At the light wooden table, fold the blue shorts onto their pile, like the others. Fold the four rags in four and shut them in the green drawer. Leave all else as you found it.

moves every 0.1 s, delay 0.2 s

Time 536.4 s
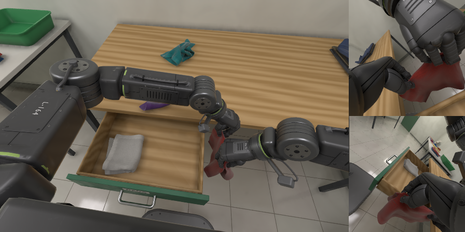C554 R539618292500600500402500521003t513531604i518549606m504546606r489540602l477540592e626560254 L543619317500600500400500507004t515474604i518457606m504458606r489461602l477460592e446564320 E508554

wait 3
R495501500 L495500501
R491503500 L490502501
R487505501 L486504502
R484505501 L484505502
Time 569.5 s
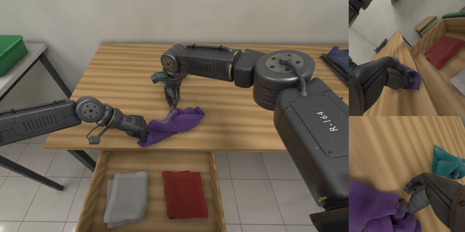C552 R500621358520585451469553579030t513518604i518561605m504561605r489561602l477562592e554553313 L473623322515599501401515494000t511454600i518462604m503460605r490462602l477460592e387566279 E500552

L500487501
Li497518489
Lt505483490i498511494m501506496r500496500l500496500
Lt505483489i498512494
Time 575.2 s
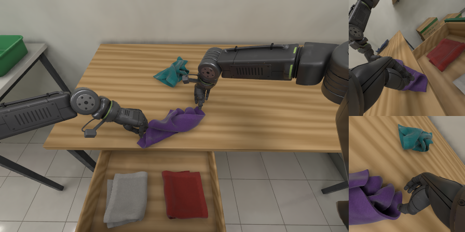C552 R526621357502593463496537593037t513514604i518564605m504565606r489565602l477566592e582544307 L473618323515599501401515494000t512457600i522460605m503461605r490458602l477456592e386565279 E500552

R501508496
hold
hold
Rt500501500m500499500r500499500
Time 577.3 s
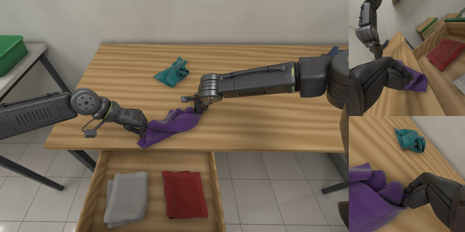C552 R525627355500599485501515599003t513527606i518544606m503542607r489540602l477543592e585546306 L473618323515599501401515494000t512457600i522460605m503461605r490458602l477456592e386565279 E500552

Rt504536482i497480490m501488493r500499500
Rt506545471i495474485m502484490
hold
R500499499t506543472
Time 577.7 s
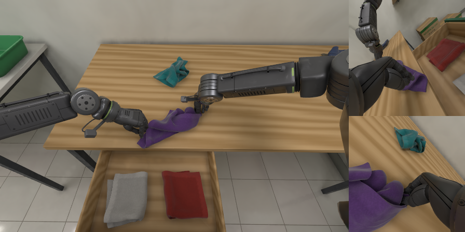C552 R525627355500599485501515599000t513530606i519543606m504541607r489538602l477540592e585546306 L473618323515599501401515494000t512457600i522460605m503461605r490458602l477456592e386565279 E500552

hold
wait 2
R501495498501500500500 L497496498500498500500t495505501m499497502r500499500l499499500
R500490498503500500500e500492499 L494492496500495499500t495515502i502492502m498490502r499491501l498491502
R500484497504500500500 L490487494501492499500t495529503i501477504m499476503r499479501l498480502
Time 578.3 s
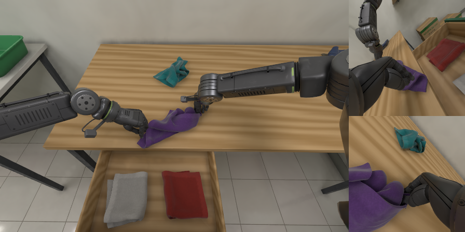C552 R525627355500599485501515599000t512531605i519544606m503541607r489538602l477540592e585546306 L473618323515599501401515494000t512457600i522460605m503461605r490458602l477456592e386565278 E500552

R500480496505500500500 L487485493501491499500t495536502i502472502m499468503r500476500l500476500
R500477495506500500500 L485483492500490500500t499526501i500477501m500482500r501484499l501483499
R500476496507500500500 L485483492500489500500t501513500i497490498m501489498r501490499l501490498
R500477496506500500500 L486483492500489500500t502504500i498490498r500494499l501494499
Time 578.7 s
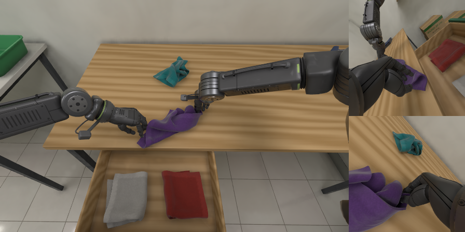C552 R525621354500599489501511599000t512531605i519544606m503541607r489538602l477540592e587541305 L469613321516599503403517485036t507485603i524438609m501435608r489437603l475435593e382561272 E500552

R500478496506500500500 L486483492500489499500t502501501i498492498m501497499
R500481496505500500500 L488485493500491499500t502500500i498497498r500498500
R500483497504500500500 L490488494500493499500t502500501
R500489498 L494492496500495500500i498502499m501500500
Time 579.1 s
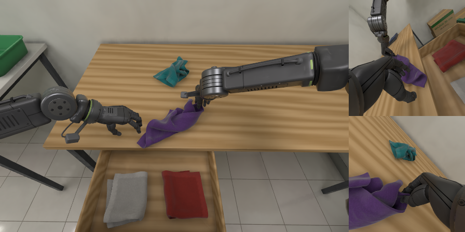C552 R525614354500600497501503600000t512531605i519544606m503541607r489538602l477540592e589538303 L464608319516599505406517472053t509493603i521427607m502429606r489429602l476427592e377558264 E500552

R500495498501500500500 L498496498500498500500t501499501
hold
Lt501499500
Lt502500500i499500499m500500499
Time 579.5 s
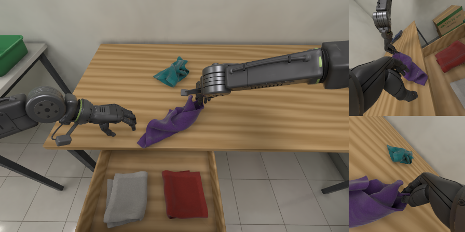C552 R525610353500600500501500600000t511533605i519543606m502541607r489538602l477540592e590537303 L462605318516598506407518467051t511493604i519429606m503429606r490429602l477427592e376557262 E500552

hold
Lt501500500i499500500
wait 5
R499492499503499500500e500494499 L499498499500499500500
R498485499505498500500e500491498 L498498498501498499500
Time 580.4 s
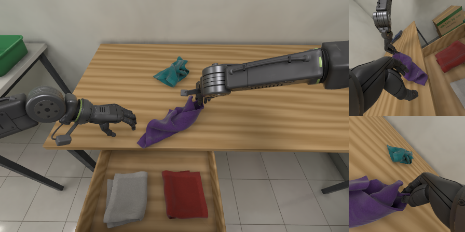C552 R525610353500600500501500600000t511533605i519543606m502541607r489538602l477540592e590537303 L462605318517598506407518467050t513492604i517429606m503429605r490429602l477427592e376557262 E500552

R497477498508496501500e504488495 L497497498501498498500
R496473497509496501500 L497497497501498498500
R496469497511495501500 L496496498501497497500
R496467497512495501500 L496495498502496497500
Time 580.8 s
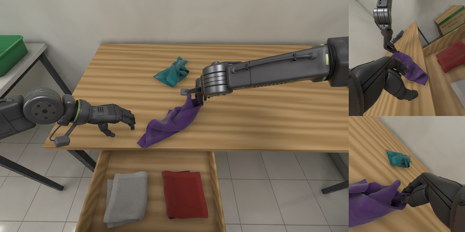C552 R523604353499600508497492600000t511533605i519543606m502541607r489538602l477540592e591533301 L461605318518598507408519465050t513492604i517429606m503429605r490429602l477427592e376557260 E500552

R496464498513495501500 L495495498502496497500
R495461497514495501500e507487491 L495495497502496497500
R495459497515494501500e507486490 L495495497502496496500
R496458497515494502500e508486489 L495495497502496496500
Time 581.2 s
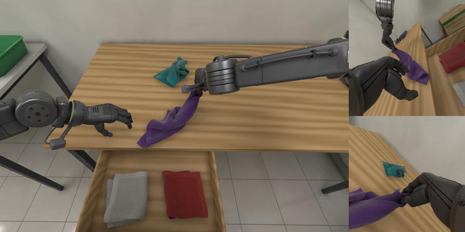C552 R521591353497597523492477597000t511533605i519543606m503541606r489538602l477540592e594529298 L459603318521597510411524461050t513492604i517429606m503429605r490429602l477427592e375556256 E500552

R496457497515494502500 L495494497502496496500
R497456498516494502500 L494494497502496496500
R497456498516493503500 L494495497502496496500
R498456499515493504500e512493487 L494495497502495496500
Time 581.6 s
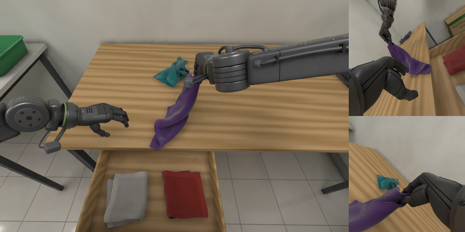C552 R520576353493591540485459590000t511533604i519543606m503541606r489538602l477540592e597525294 L457601317526596513414529458050t513492604i517429606m503429605r490429602l477427592e373555251 E500552

R498456499515493504500e512493487 L495495497502495496500
R499457500514494504500t508540474e511494488 L495494497502495496500
R498459501514494504500e509497490 L495494497502496497500
R499460502514494504500e509498490 L494495498502496497500
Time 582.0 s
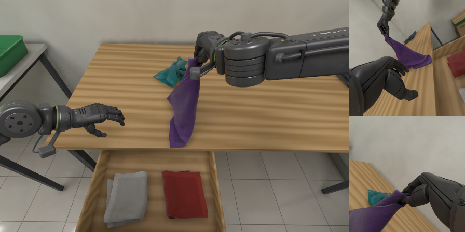C552 R518561354486582555481443580000t511533604i519543606m503541606r489538602l477540592e601522290 L455600317530594517418534453050t513492604i517429606m503429605r490429602l477427592e372554247 E500552

R499462503513494504500e509499491 L495495498502497497500
R500464503512494504500e508500492 L495496498502497497500
R500467502511495503500e507501494 L496496497502497497500
R500470502511495503500e506502495 L496496497502497497500
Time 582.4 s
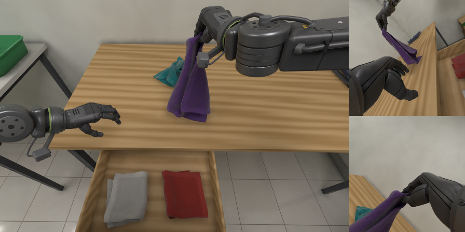C552 R518547355478572566478431569000t511533604i519543606m503541606r489538602l477540592e604522286 L453598316532592521422538451050t513492604i517429606m503429605r490429602l477427592e372553243 E500552

R501474502509496503500e504502496 L497496498501497497500
R501478501508497503500e505501496 L498497498501498498500
R501485501505498502500 L499498499
hold
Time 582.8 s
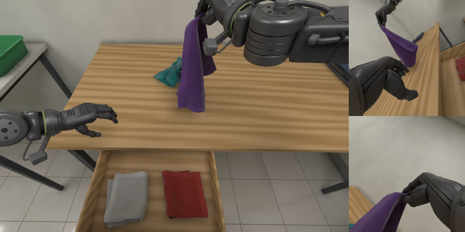C552 R517537356472563572477423559000t511533604i519543606m503541606r489538602l477540592e606522285 L452597316535591524425542449050t513492604i517429606m503429605r490429602l477427592e372552240 E500552

hold
hold
hold
hold
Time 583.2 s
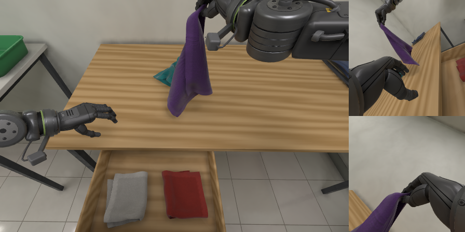C552 R517536357471561573478421557000t511533604i519543606m503541606r489538602l477540592e606522284 L452597316535591524425542449050t513492604i517429606m503429605r490429602l477427592e372552239 E500552

hold
hold
hold
hold
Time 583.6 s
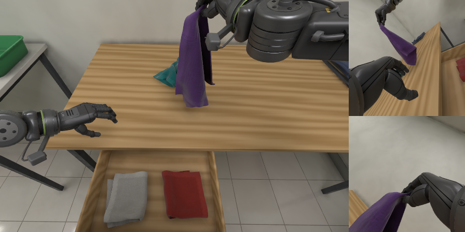C552 R517536357471561573478421557000t511533604i519543606m503541606r489538602l477540592e606522284 L452597316535591524425542449050t513492604i517429606m503429605r490429602l477427592e372552239 E500552

hold
hold
hold
hold
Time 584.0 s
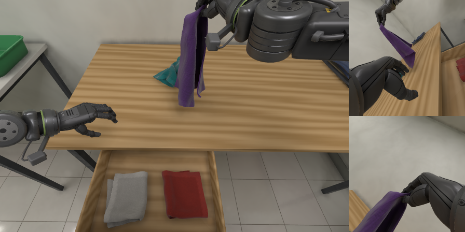C552 R517536357471561573478421557000t511533604i519543606m503541606r489538602l477540592e606522284 L452597316535591524425542449050t513492604i517429606m503429605r490429602l477427592e372552239 E500552

hold
hold
hold
hold
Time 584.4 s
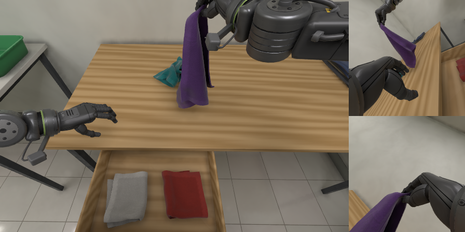C552 R517536357471561573478421557000t511533604i519543606m503541606r489538602l477540592e606522284 L452597316535591524425542449050t513492604i517429606m503429605r490429602l477427592e372552239 E500552

hold
hold
hold
hold
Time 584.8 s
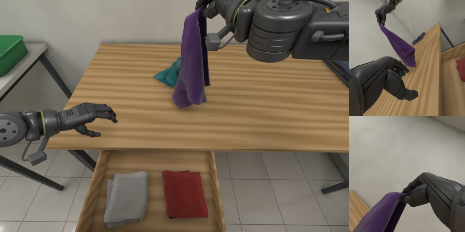C552 R517536357471561573478421557000t511533604i519543606m503541606r489538602l477540592e606522284 L452597316535591524425542449050t513492604i517429606m503429605r490429602l477427592e372552239 E500552

hold
hold
hold
hold
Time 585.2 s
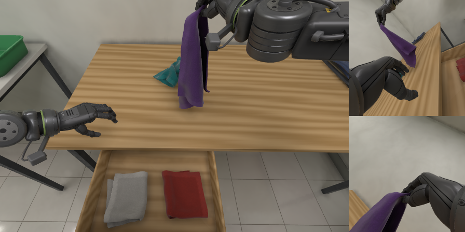C552 R517536357471561573478421557000t511533604i519543606m503541606r489538602l477540592e606522284 L452597316535591524425542449050t513492604i517429606m503429605r490429602l477427592e372552239 E500552

hold
hold
hold
hold
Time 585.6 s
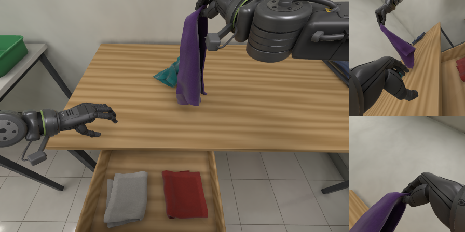C552 R517536357471561573478421557000t511533604i519543606m503541606r489538602l477540592e606522284 L452597316535591524425542449050t513492604i517429606m503429605r490429602l477427592e372552239 E500552

hold
hold
hold
hold
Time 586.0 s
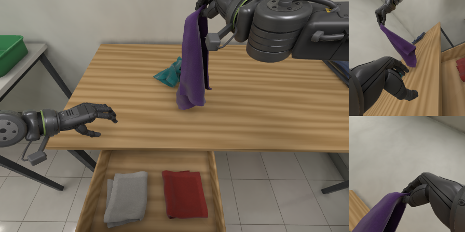C552 R517536357471561573478421557000t511533604i519543606m503541606r489538602l477540592e606522284 L452597316535591524425542449050t513492604i517429606m503429605r490429602l477427592e372552239 E500552

hold
hold
hold
hold
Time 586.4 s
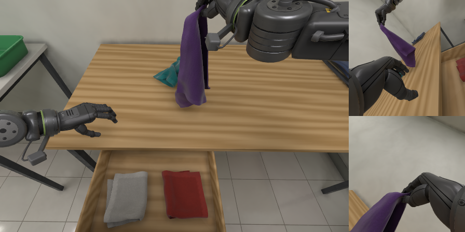C552 R517536357471561573478421557000t511533604i519543606m503541606r489538602l477540592e606522284 L452597316535591524425542449050t513492604i517429606m503429605r490429602l477427592e372552239 E500552

hold
hold
hold
hold
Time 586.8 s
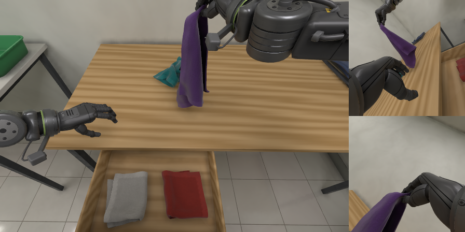C552 R517536357471561573478421557000t511533604i519543606m503541606r489538602l477540592e606522284 L452597316535591524425542449050t513492604i517429606m503429605r490429602l477427592e372552239 E500552

hold
hold
hold
hold
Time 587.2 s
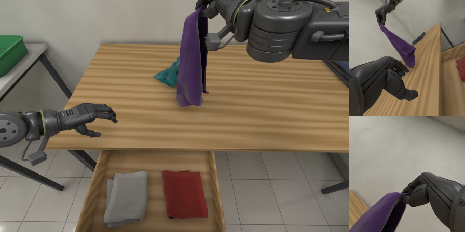C552 R517536357471561573478421557000t511533604i519543606m503541606r489538602l477540592e606522284 L452597316535591524425542449050t513492604i517429606m503429605r490429602l477427592e372552239 E500552

hold
hold
hold
hold
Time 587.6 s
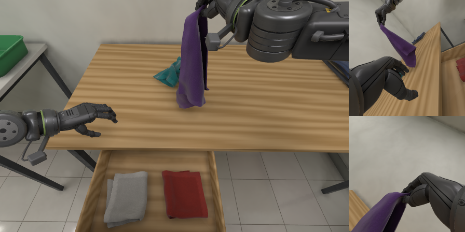C552 R517536357471561573478421557000t511533604i519543606m503541606r489538602l477540592e606522284 L452597316535591524425542449050t513492604i517429606m503429605r490429602l477427592e372552239 E500552

hold
hold
hold
hold
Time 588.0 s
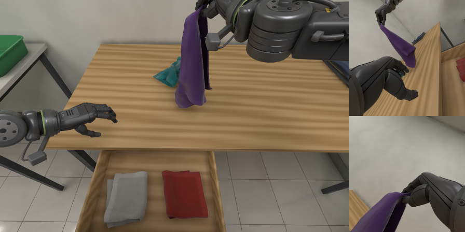C552 R517536357471561573478421557000t511533604i519543606m503541606r489538602l477540592e606522284 L452597316535591524425542449050t513492604i517429606m503429605r490429602l477427592e372552239 E500552

hold
hold
hold
hold
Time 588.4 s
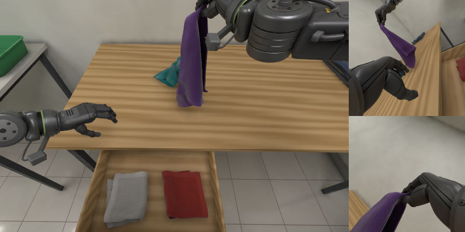C552 R517536357471561573478421557000t511533604i519543606m503541606r489538602l477540592e606522284 L452597316535591524425542449050t513492604i517429606m503429605r490429602l477427592e372552239 E500552

hold
hold
hold
hold
